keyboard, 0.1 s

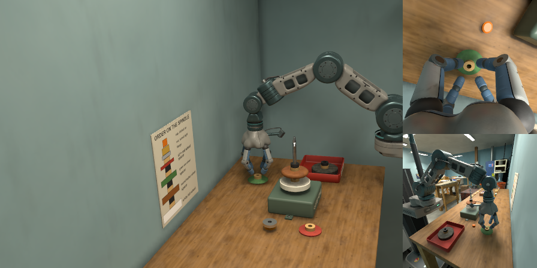R 159 667 1530, 0 100 0, -75 0 -66, 43, tips 0 -31 157, 32 0 158, 0 31 157, -31 0 158. Base. Camera 724, -3 32 95, 100 8 0

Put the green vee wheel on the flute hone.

> f10
